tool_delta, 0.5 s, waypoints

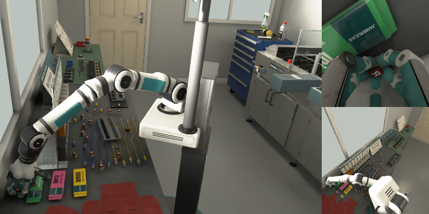R -492 854 950, -30 95 -7, -89 -30 -34, 16, tips 0 -15 145, 19 -6 146, 10 14 145, -9 14 146, -17 -5 146. Base. Camera 883, 4 42 90, 100 -8 0

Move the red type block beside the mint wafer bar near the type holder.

R499474448500500500486t500506496i488504494m497493497r504491496l512504493 B500500500
